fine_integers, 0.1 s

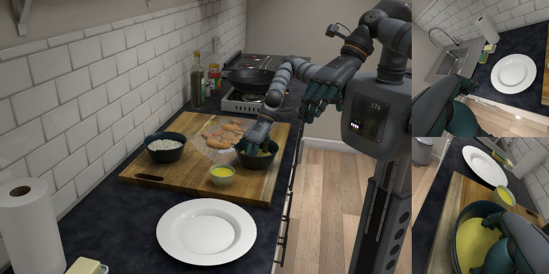R 318 -250 44, 1 0 -100, 92 39 1, 70, tips 15 4 124, 24 90 125, 6 89 125, -10 41 66, -22 40 59. L 378 70 348, 0 0 -100, -100 0 0, 96, tips 15 12 123, 21 -106 124, 4 -106 125, -13 -107 122, -28 -104 102. Camera 982 645 655, -41 -80 -43, -89 46 -1
31794,-25032,4365,17270,26143,143,7020,1493,409,12429,2366,8962,12531,588,8896,12493,-992,4070,6553,-2172,3953,5919,37756,6958,34810,22226,-22191,-28,9600,1503,1196,12310,2112,-10563,12425,397,-10616,12531,-1256,-10692,12153,-2816,-10436,10223

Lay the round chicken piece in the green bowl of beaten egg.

31868,-25167,4933,17265,26140,149,7367,1513,217,12422,2328,8982,12485,574,9205,12464,-995,4072,6519,-2137,3956,5873,37757,6970,34810,22228,-22187,-3,9600,1502,1195,12310,2112,-10563,12425,397,-10616,12531,-1257,-10692,12153,-2817,-10435,10223
